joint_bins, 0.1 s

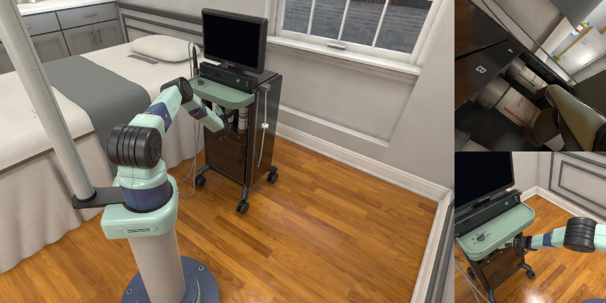R joints -75 92 -26 56 -7 -61 -61, 366 756 662, 70 72 0, -72 70 0, 44, tips 17 17 124, 21 76 125, 4 76 125, -13 76 121, -28 72 109. Camera 217 -652 1449, 8 79 -61, 100 -10 0

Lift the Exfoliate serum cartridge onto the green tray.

128 128 128 128 128 128 128 77 128 128 128 128 128 128 128 128 128 128 128 128 128 128 128
